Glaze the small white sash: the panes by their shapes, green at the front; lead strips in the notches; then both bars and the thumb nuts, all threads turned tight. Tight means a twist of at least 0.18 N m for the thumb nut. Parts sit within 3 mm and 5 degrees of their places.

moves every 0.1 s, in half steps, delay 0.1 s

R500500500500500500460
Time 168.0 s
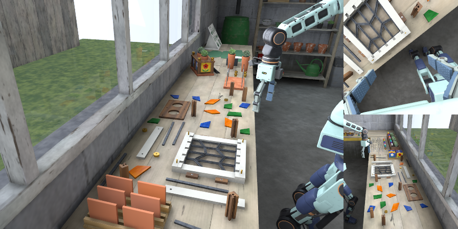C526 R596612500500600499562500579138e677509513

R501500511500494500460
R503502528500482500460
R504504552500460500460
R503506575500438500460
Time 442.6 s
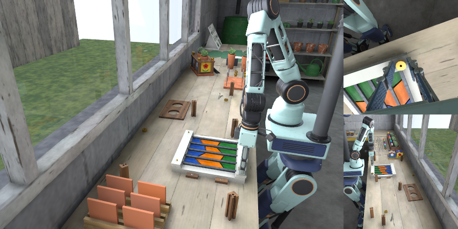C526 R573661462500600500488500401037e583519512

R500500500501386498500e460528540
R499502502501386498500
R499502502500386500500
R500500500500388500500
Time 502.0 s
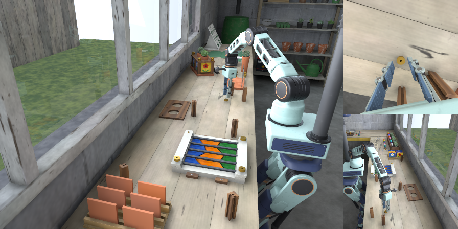C526 R595664669500600500473500596041e607555590

R500512500
R500522500
R502528501
R502526501
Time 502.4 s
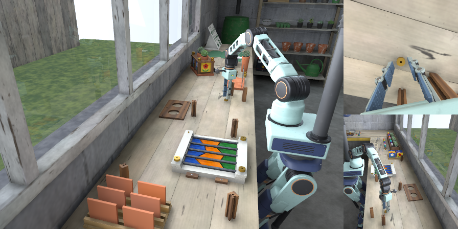C526 R595668669500600500473500596041e607557591

R500522500
R500514500
R500508500
R500504500
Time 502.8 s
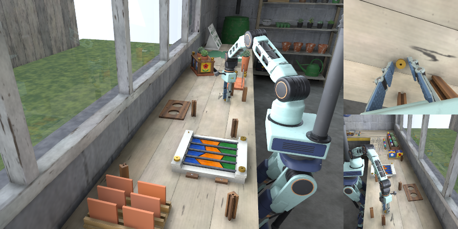C526 R595671669500600500473500596041e607559592

hold
hold
hold
R500500500500500500476
hold
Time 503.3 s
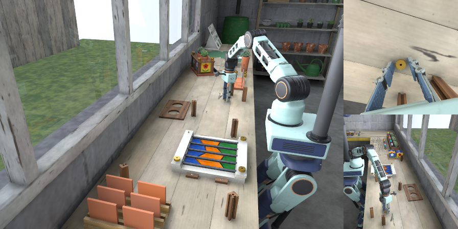C526 R595672669500600500473500596040e607559592

hold
hold
hold
hold
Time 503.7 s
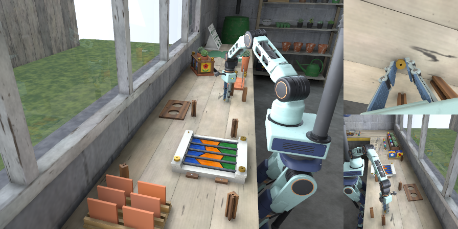C526 R595672669500600500473500596027e607559592

R500496500
R500490500
R497464495500498500500
R493428484500494500500
R480408461500486500500
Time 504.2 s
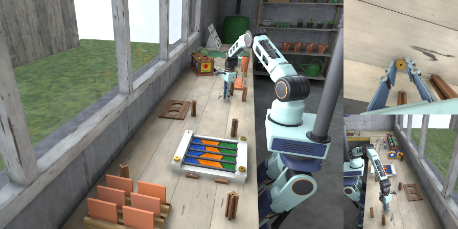C526 R594666668500600500472500596027e607553589

R468410435498476499500
R459426417498466499500
R454438408498458499500
R452452401498450499500
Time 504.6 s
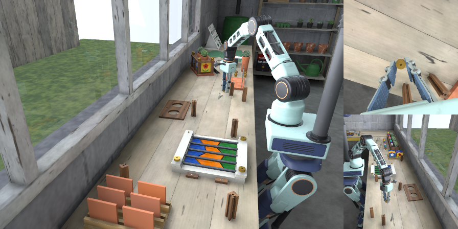C526 R587648654500600501453499588027e606535575

R449464399498444499500e495442431
R447478394498438499500
R445490393498430499500
R445498393497426500500
